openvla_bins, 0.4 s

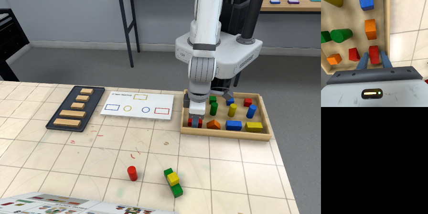R 124 50 702, 4 70 71, -18 71 -69, 37. Base. Camera 566, -4 -71 -71

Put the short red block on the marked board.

128 128 128 128 128 128 0 128 128 128
